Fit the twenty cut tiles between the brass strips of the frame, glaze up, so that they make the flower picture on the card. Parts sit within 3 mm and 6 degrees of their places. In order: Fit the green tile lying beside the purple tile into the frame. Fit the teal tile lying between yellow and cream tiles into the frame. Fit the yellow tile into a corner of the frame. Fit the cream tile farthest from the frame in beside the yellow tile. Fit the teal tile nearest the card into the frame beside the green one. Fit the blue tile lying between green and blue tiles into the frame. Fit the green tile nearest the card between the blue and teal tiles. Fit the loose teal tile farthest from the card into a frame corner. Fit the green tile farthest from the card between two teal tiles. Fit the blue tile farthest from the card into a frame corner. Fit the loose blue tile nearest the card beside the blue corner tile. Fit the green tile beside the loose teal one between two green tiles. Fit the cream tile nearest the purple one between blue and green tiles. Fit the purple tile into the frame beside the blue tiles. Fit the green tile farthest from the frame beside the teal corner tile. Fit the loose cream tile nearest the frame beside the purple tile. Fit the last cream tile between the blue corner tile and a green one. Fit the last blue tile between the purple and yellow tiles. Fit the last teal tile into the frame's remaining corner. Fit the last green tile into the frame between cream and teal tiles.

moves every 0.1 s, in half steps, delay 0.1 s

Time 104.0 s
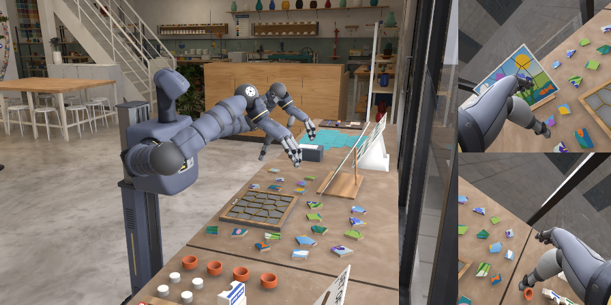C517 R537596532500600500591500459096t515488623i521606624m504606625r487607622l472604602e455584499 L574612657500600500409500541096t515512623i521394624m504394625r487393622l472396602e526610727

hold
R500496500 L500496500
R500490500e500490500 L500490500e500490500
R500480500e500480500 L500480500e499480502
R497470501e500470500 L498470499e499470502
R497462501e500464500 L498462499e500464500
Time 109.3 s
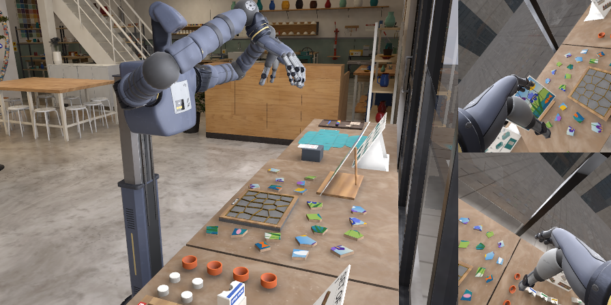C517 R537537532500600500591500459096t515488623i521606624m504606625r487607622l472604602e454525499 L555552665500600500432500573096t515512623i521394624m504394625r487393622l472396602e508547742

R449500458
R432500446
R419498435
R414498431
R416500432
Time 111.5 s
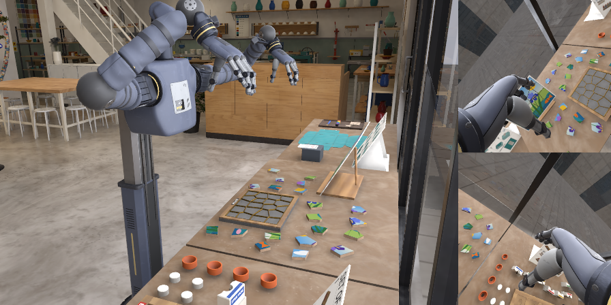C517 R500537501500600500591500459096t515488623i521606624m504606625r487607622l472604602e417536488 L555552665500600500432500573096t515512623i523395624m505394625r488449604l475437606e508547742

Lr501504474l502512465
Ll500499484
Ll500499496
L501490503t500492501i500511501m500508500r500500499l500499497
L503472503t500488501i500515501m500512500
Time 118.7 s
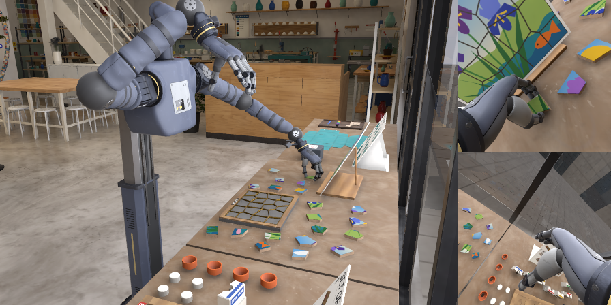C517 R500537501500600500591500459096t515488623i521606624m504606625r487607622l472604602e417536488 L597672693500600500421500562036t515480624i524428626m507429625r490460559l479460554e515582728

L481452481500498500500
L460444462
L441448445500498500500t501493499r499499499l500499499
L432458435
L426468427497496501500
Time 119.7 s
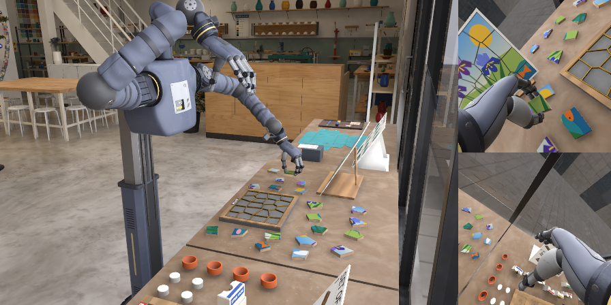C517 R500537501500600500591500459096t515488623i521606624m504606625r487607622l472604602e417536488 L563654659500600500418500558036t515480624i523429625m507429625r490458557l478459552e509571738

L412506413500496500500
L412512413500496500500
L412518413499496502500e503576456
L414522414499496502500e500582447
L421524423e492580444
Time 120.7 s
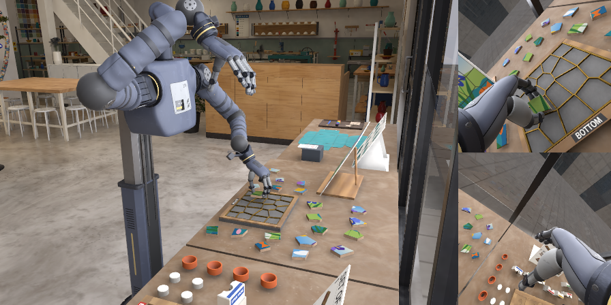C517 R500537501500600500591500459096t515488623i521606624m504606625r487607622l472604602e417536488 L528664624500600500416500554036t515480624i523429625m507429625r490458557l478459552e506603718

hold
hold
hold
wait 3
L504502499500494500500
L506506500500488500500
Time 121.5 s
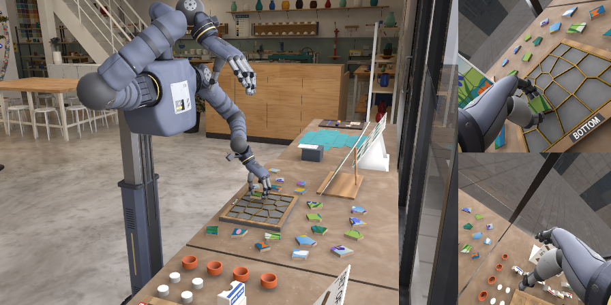C517 R500537501500600500591500459096t515488623i521606624m504606625r487607622l472604602e417536488 L528664624500600500415500553036t515480624i523429625m507429625r490458557l478459552e506603718

L504514499
L502520501
L502516501
L500508500
hold
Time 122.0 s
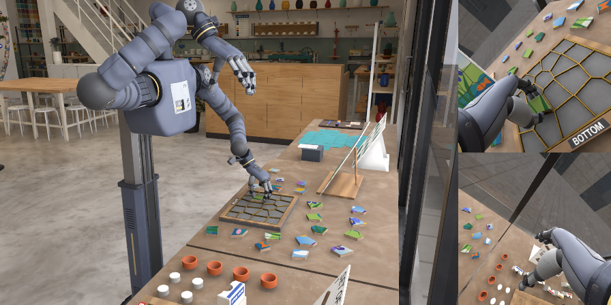C517 R500537501500600500591500459096t515488623i521606624m504606625r487607622l472604602e417536488 L529668624500600500413500549036t515480624i523429625m507429625r490458557l478459552e504605717

hold
L500500500
hold
Lt500494500i500503500r500499500
Lt500498500i500501500m500501500r500499500
Lt500501500i500499500m500499500r500501500
Lt500502500i500498500m500498500r500501500
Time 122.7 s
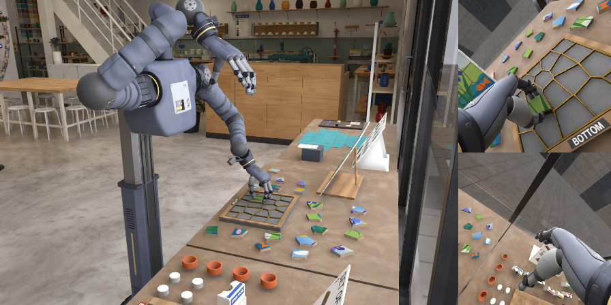C517 R500537501500600500591500459096t515488623i521606624m504606625r487607622l472604602e417536488 L529668624500600500413500549037t514481624i524428626m507429625r490458557l478459552e504605717

Lt500503500i500497500m500496500
Li500495500m500495500r500500501l500501501
Lm500496500r500501504l500501504
Li500498500
Lt501500500l500500503
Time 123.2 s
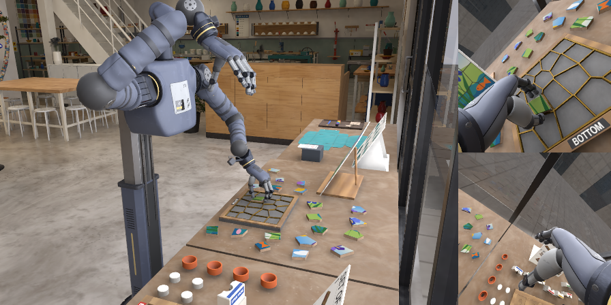C517 R500537501500600500591500459096t515488623i521606624m504606625r487607622l472604602e417536488 L529668624500600500413500549045t514483624i524423626m507423625r490460560l478460555e504605717

Lr500500502
Lr500500502l500500502
Lr500500502
Lr500500502
L500498500r500500502l501500501
L500488500r500500502
L500480500l501501501
L500484500
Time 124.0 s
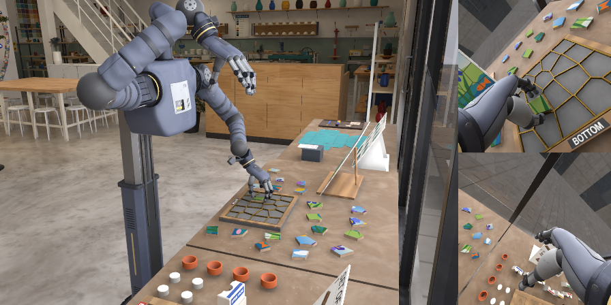C517 R500537501500600500591500459096t515488623i521606624m504606625r487607622l472604602e417536488 L529666624500600500413500549045t515483624i524423626m507423625r490460565l479460559e505605717

L497492501
L487498508
L476498515
L469500516
L469506514
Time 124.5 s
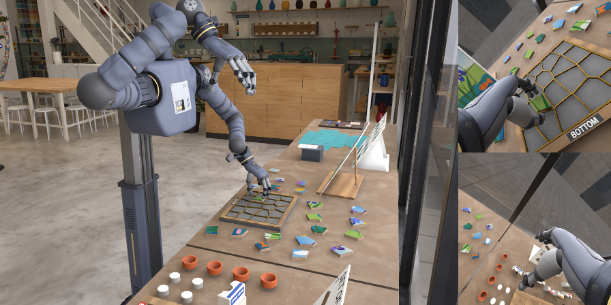C517 R500537501500600500591500459096t515488623i521606624m504606625r487607622l472604602e417536488 L526664626500600500413500549045t515483624i524423626m507423625r490460566l479461559e504604719

L482510508
L492512504e500498500
L500508500
hold
L500504500
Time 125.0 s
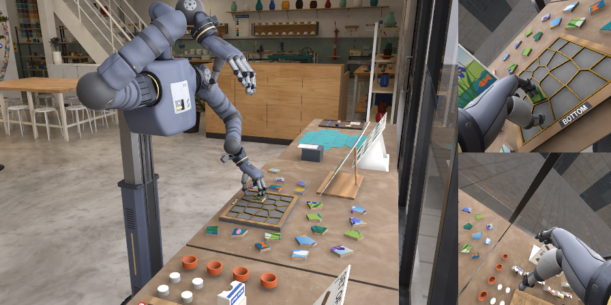C517 R500537501500600500591500459096t515488623i521606624m504606625r487607622l472604602e417536488 L522666627500600499413501549045t515483624i524423626m507423625r490460566l479461559e502604720

Li500499500
L499500502t500504500i500495500m499495500
L502482505t500512500i500485499m499485500
L509462510t500514500i500481499m500483500
R500500500 L522458527i500490500m500490500
L537466550500502500500i500498500m500498500
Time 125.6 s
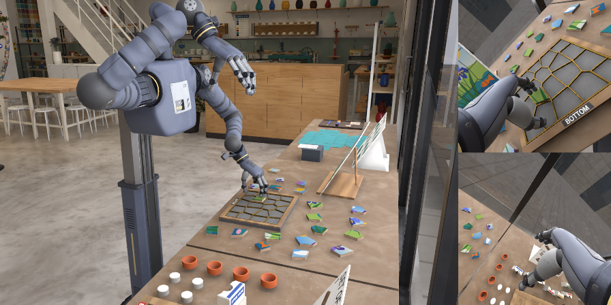C517 R500537501500600500591500459096t515488623i521606624m504606625r487607622l472604602e417536488 L523662629500600500413500549069t515494625i524409625m506410625r490460566l479461559e503602722

L557480573500504500500i500502500m500501500
L569494591500506500500
L576508597500506500500
L574520595500504500500
L562530582500504500500
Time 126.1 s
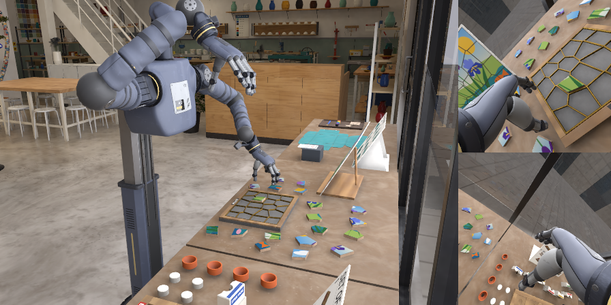C517 R500537502500600500591500459096t515488623i521606624m504606625r487607622l472604602e417536488 L540659651500600500415500553075t515498624i524408625m506408625r490460566l479461559e504577738

L549536564500504500500
L531534539
L517528519
L506518506
hold
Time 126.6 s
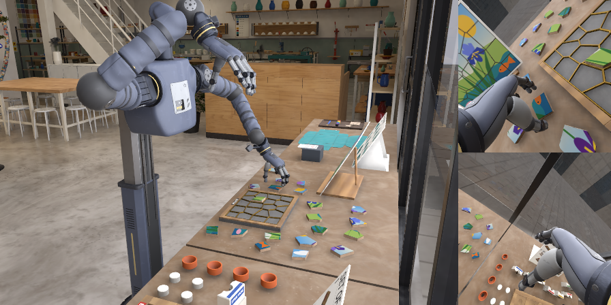C517 R500537501500600500591500459096t515488623i521606624m504606625r487607622l472604602e417536488 L550667663500600500416500555075t515498624i524408625m506408625r490460566l479461559e504575740

hold
hold
L501514498
L499526496e505516491
L499524497
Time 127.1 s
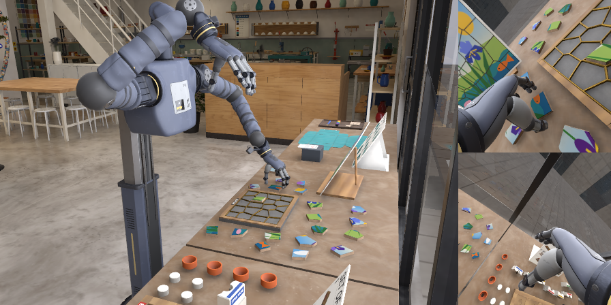C517 R500537501500600500591500459096t515488623i521606624m504606625r487607622l472604602e417536488 L550671663500600500416500555075t515498624i524408625m506408625r490460566l479461559e504577739

L501512498
hold
L500500500
hold
hold
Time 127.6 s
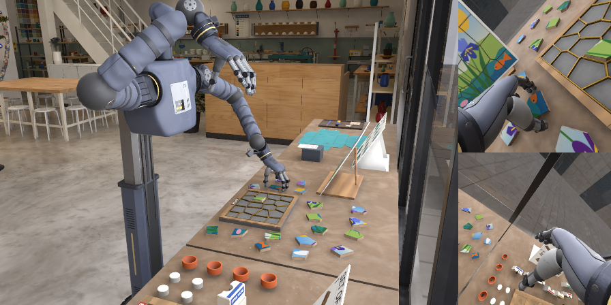C517 R500537501500600500591500459096t515488623i521606624m504606625r487607622l472604602e417536488 L550672663500600500416500555075t515498624i524408625m506408625r490460566l479461559e504578738

Lt500496500i500506500m500504500
Lt500488500i500514500m500512500
Li500514500m500512500
Lt500489500i500506500m500511500
Lt500497500i500504500m500505500
Lt500500499i500501500m500500499
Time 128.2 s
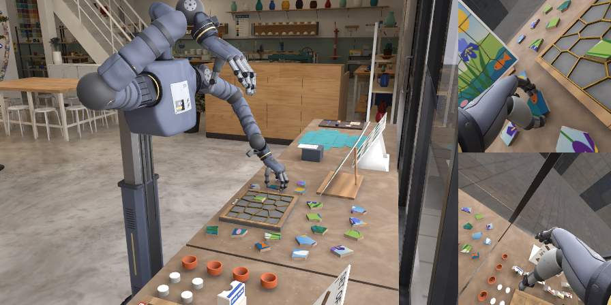C517 R500537501500600500591500459096t515488623i521606624m504606625r487607622l472604602e417536488 L550672663500600500416500555052t515488625i524421625m506420625r490460566l479461559e504578738

Lt500496499i500503500m500502499r500500498l500500499
Lt500493500i500503500r500500497l500500497
Lt501492500i500505500m500504500r500500497
Lr500500497l501500497
Lr500500497
Lr500500497l501499498
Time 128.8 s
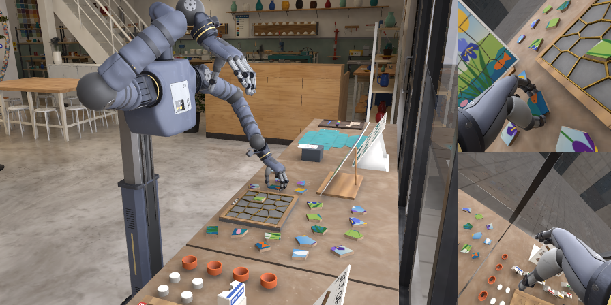C517 R500537501500600500591500459096t515488623i521606624m504606625r487607622l472604602e417536488 L550672663500600500416500555051t515488624i524422625m506421625r490460562l479461556e504578738

Ll500499498
L498498499
L497480497500502500500r500499498l500499498
L493460489500508500500
L482448474500518500500
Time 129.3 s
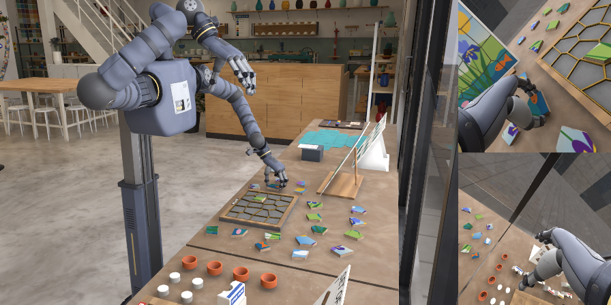C517 R500537501500600500591500459096t515488623i521606624m504606625r487607622l472604602e417536488 L549668662500600500418500557051t515488624i524422626m506421625r490459558l479459552e505575739

L467444456500528500500r500498499
L455450441500538500500
L448460432500546500500
L447470428500548500500
L447476428499548502500
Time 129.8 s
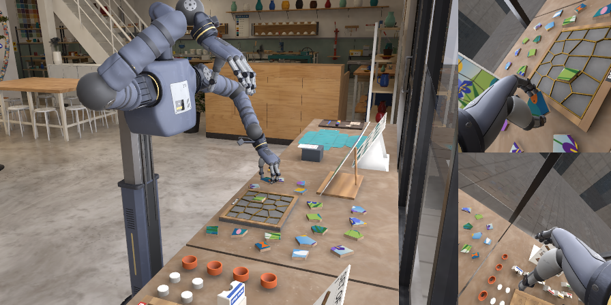C517 R500537501500600500591500459096t515488623i521606624m504606625r487607622l472604602e417536488 L539657648501600500439500580051t515488624i524422626m506421625r490458557l479459552e507573739

L445484427499548502500
L445492427500548500500
L445498427500548500500
L445504427500548500500
L447510428500548500500e541532438
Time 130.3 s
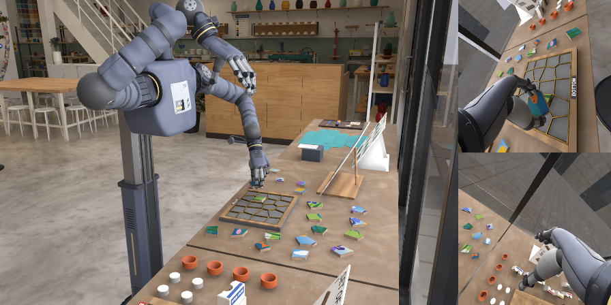C517 R500537501500600500591500459096t515488623i521606624m504606625r487607622l472604602e417536488 L523654626500600500485500599051t515488624i524422626m506421625r490458557l479459552e517582726

L447514430499548502500
L448518430499548502500
L448520432500546500500
L455522441500538500500
L466524454500530500500
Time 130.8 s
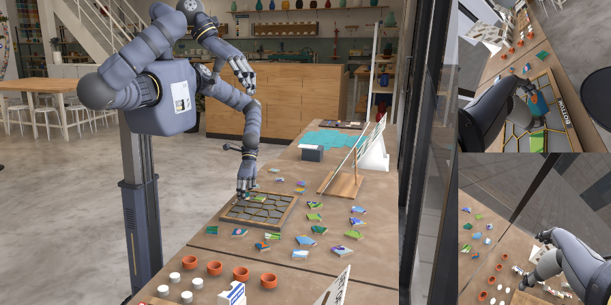C517 R500537501500600500591500459096t515488623i521606624m504606625r487607622l472604602e417536488 L509660608500600501527499596051t515488624i524422626m506421625r490458557l479459552e526591707

L477522470498520499500
L486518485498512499500
L494512494
hold
hold
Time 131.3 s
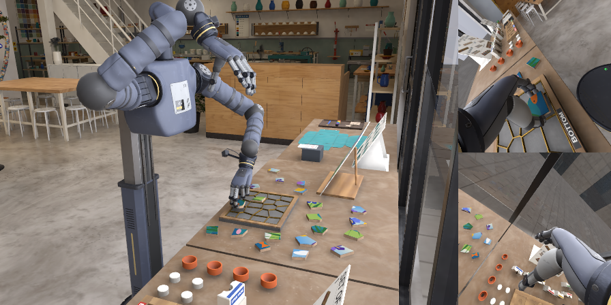C517 R500537501500600500591500459096t515488623i521606624m504606625r487607622l472604602e417536488 L506664603501600500537500593051t515488624i524422626m506421625r490458557l479459552e527594700

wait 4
L499502502
L497506501500502500500
L497514501
L500518500
L500514500
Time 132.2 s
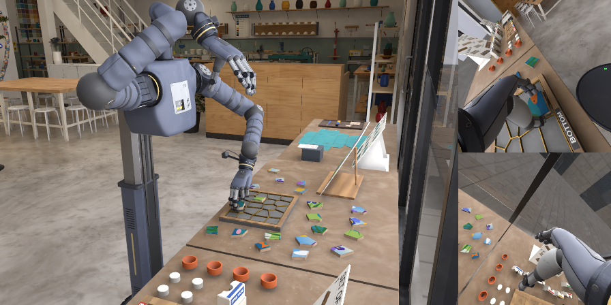C517 R500537501500600500591500459096t515488623i521606624m504606625r487607622l472604602e417536488 L505666604501600500538500593051t515488624i524422626m506421625r490458557l479459552e527595700

L500508500
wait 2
L500500500
hold
Lt500494500i499504500m500502500
Lt500498500i500501500m500501500
Lt500501500i500499500m500499500
Lt500502500i500498500m500498500
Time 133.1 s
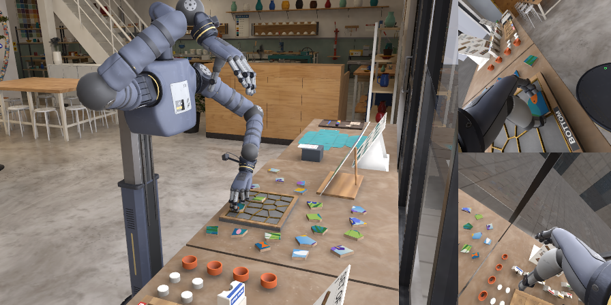C517 R500537501500600500591500459096t515488623i521606624m504606625r487607622l472604602e417536488 L506668604501600500538500593052t515488625i524421626m506421626r490458557l479459552e527595700

Lt500503500i500497500m500496500
Lt500503500i500494500m500495500r500501501l500501501
Lt500502500r500501502
Li500498500r500502506l500502505
hold
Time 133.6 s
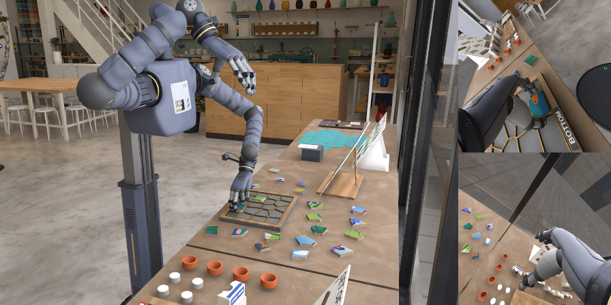C517 R500537501500600500591500459096t515488623i521606624m504606625r487607622l472604602e417536488 L506668604501600500538500593061t515492625i524415626m506415626r490459560l478460554e527595700

Lt500499500r500500504
Lr500500502l500500502
Lr500500502
Lr500500502l501500502
L502498501t500501500i500499500m500499500
L509484505500494500500
L519470513500488500500
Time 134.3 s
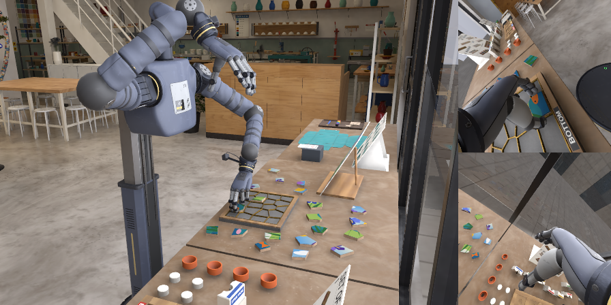C517 R500537501500600500591500459096t515488623i521606624m504606625r487607622l472604602e417536488 L506667604500600500537500593061t515491625i524415626m506415626r491460566l479461559e527594701

L539470527500476500500
L560476541500464500500
L572488549499456502500
L577494551499452502500
L581500552500452500500
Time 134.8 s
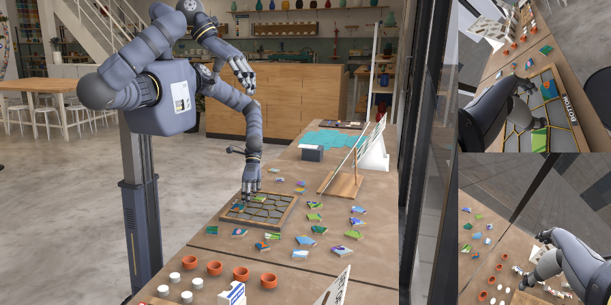C517 R500537501500600500591500459096t515488623i521606624m504606625r487607622l472604602e417536488 L520661613500600500508500600062t515492625i524415626m506414626r491460566l479461559e523589715

L583502553501454498500
L585506554501456498500
L587506553500458500500
L591510554500460500500
L592512557500460500500e495484515
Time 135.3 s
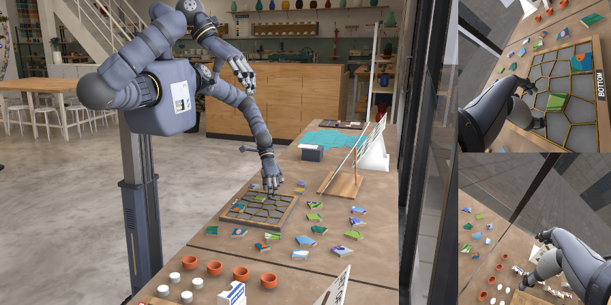C517 R500537501500600500591500459096t515488623i521606624m504606625r487607622l472604602e417536488 L543662628500600500466500594062t515492625i524415626m506414626r491460566l479461559e518585724

L590506556501458498500
L586500556501458498500
L580500556502456501500
L576500555500456500500
L566504547501462498500
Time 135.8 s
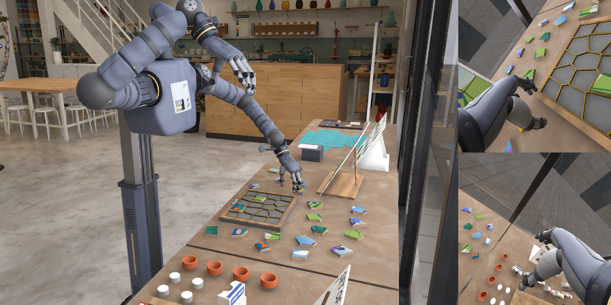C517 R500537501500600500591500459096t515488623i521606624m504606625r487607622l472604602e416536488 L566663643499600500432500573062t515492625i524415626m506414626r491460566l479461559e516583726

L554512539501470498500
L536520524500480500500
L519522513500490500500
L505514504503496499500
hold
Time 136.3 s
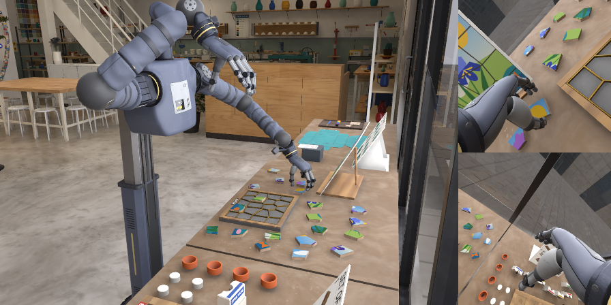C517 R500537501500600500591500459096t515488623i521606624m504606625r487607622l472604602e416536488 L577667651499600499419500558062t515492625i524415626m506414626r491460566l479461559e516585725

hold
hold
L501504509
L503508516498502499500
L502516513
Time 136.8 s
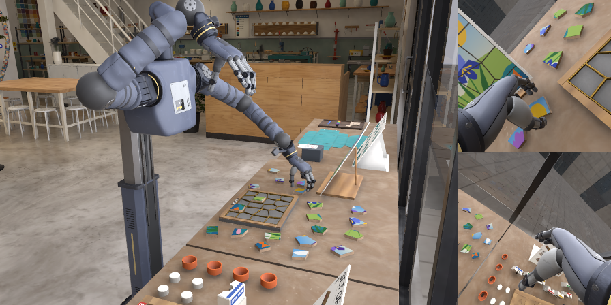C517 R500537501500600500591500459096t515488623i521606624m504606625r487607622l472604602e416536488 L577668652500600500419500558062t515492625i524415626m506414626r491460566l479461559e515585726

L501522504500502500500
L498520499
L500512500
hold
hold
